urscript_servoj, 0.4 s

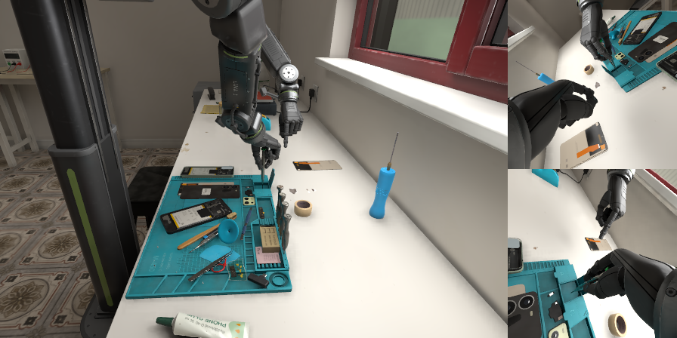R joints 64 30 -135 91 158 29 -66, 398 -100 833, 0 5 -100, 76 65 3, 2, tips 12 32 105, 20 47 106, 5 48 105, -8 34 52, -18 34 47. L joints 62 18 -117 55 140 -28 -82, 484 54 851, -6 0 -100, -13 99 1, 0, tips 28 -65 79, 24 -89 104, 5 -33 54, -8 -32 49, -18 -31 46. Torso joints 927. Base. Camera 324 -808 1180, 6 89 -45, 100 -6 2
servoj([1.1125, 0.5262, -2.3544, 1.5817, 2.7566, 0.5042, -1.1593]) # right
rq_move(247) # right
set_thumb([0.012, 0.032, 0.105]) # right
set_index([0.020, 0.047, 0.106]) # right
set_middle([0.005, 0.048, 0.105]) # right
set_ring([-0.008, 0.034, 0.052]) # right
set_little([-0.018, 0.034, 0.047]) # right
servoj([1.0741, 0.3164, -2.0437, 0.9668, 2.4490, -0.4862, -1.4304]) # left
rq_move(255) # left
set_thumb([0.028, -0.065, 0.079]) # left
set_index([0.024, -0.089, 0.104]) # left
set_middle([0.005, -0.033, 0.054]) # left
set_ring([-0.008, -0.032, 0.049]) # left
set_little([-0.018, -0.031, 0.046]) # left
set_torso([0.927])
set_base([0.000, 0.000, 0.0000])

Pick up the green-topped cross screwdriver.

servoj([1.0725, 0.5134, -2.3358, 1.5282, 2.7255, 0.4863, -1.1419]) # right
rq_move(255) # right
set_thumb([0.013, 0.036, 0.103]) # right
set_index([0.020, 0.045, 0.106]) # right
set_middle([0.005, 0.046, 0.104]) # right
set_ring([-0.008, 0.035, 0.052]) # right
servoj([1.0741, 0.3158, -2.0433, 0.9657, 2.4493, -0.4874, -1.4305]) # left
set_index([0.024, -0.092, 0.102]) # left
set_base([0.000, 0.000, 0.0002])
